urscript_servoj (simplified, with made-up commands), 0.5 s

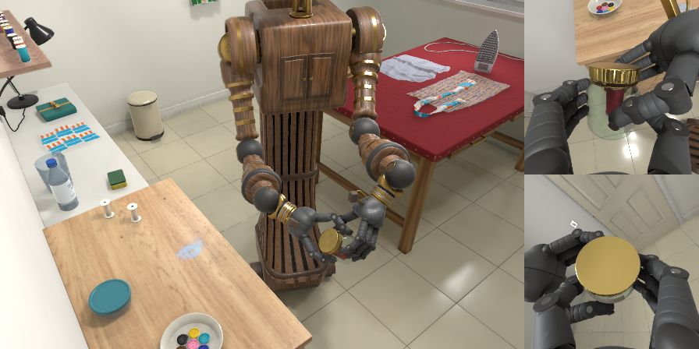R joints 22 -2 83 -122 53 -103, 734 -60 104, 69 69 -22, 38 -61 -70, 68, tips 0 -45 145, 23 35 146, 0 40 147, -23 38 147. L joints 45 -13 62 -149 83 -163, 736 -47 108, 28 -68 -68, -96 -19 -20, 67, tips 0 44 145, 23 -38 147, 0 -41 146, -23 -40 146. Torso joints 855. Camera 1425 -357 895, -79 12 -60, 17 99 -3
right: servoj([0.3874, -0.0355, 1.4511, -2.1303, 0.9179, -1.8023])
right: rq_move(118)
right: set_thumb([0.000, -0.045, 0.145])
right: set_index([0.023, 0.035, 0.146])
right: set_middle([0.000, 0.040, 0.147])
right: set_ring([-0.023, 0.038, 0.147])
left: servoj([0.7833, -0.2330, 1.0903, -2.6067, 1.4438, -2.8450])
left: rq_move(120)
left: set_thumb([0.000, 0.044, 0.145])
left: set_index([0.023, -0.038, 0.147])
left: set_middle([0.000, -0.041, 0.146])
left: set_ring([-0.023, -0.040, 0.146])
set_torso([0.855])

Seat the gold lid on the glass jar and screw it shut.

right: servoj([0.3906, -0.0272, 1.4431, -2.1115, 0.9182, -1.8135])
right: rq_move(148)
right: set_thumb([0.000, -0.012, 0.138])
right: set_index([0.023, 0.015, 0.142])
right: set_middle([0.000, 0.019, 0.144])
right: set_ring([-0.023, 0.017, 0.143])
left: servoj([0.7822, -0.2272, 1.1021, -2.6011, 1.4547, -2.8403])
left: rq_move(96)
left: set_thumb([0.000, 0.052, 0.145])
left: set_index([0.023, -0.047, 0.147])
left: set_middle([0.000, -0.048, 0.147])
left: set_ring([-0.023, -0.047, 0.146])
